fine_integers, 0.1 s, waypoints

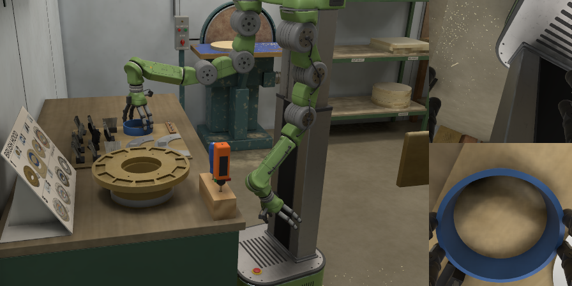R 556 -289 886, 0 0 -100, -42 91 0, 120, tips 18 -68 148, 18 68 148, -18 68 148, -18 -68 148. L 88 215 555, -53 0 -85, 36 -90 -23, 126, tips 18 74 147, 18 -74 147, -18 -74 147, -18 74 147. Base. Camera 1058 1620 1577, -39 -84 -37, -91 41 2
55557,-28867,88556,-6773,30653,4,12047,1849,-6847,14751,1842,6800,14760,-1842,6784,14769,-1842,-6810,14761,8779,21512,55546,-28321,-6420,8141,12610,1842,7400,14657,1842,-7406,14655,-1842,-7405,14655,-1842,7408,14653,0,0,0

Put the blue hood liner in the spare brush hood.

55556,-28876,89497,-6774,30657,2,10442,1844,-4583,15138,1842,3160,15138,-1842,3196,15163,-1842,-3157,15142,8744,21542,55534,-28416,-6354,8092,12610,1842,7401,14657,1842,-7408,14653,-1842,-7408,14653,-1842,7409,14653,29,-57,2
